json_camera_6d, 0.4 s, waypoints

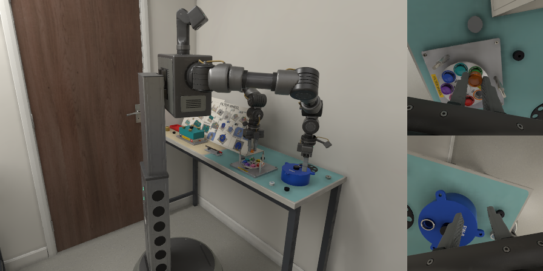R 483 150 1279, -1 95 30, -41 27 -87, 44. L 282 79 1553, -1 95 31, 97 -6 23, 24. Base. Camera 639, 1 -95 -30
{"right": {"position": [0.483, 0.150, 1.279], "rotation": [0.913, 0.135, -0.384, -0.407, 0.272, -0.872], "gripper": 0.044}, "left": {"position": [0.282, 0.079, 1.553], "rotation": [-0.239, -0.301, 0.923, 0.971, -0.060, 0.232], "gripper": 0.024}, "base": [0.000, 0.000, 0.000]}

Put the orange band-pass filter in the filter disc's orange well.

{"right": {"position": [0.500, 0.157, 1.262], "rotation": [0.910, 0.138, -0.391, -0.414, 0.271, -0.869], "gripper": 0.044}, "left": {"position": [0.324, 0.112, 1.500], "rotation": [-0.202, -0.296, 0.933, 0.979, -0.050, 0.197], "gripper": 0.014}, "base": [0.000, 0.000, 0.000]}
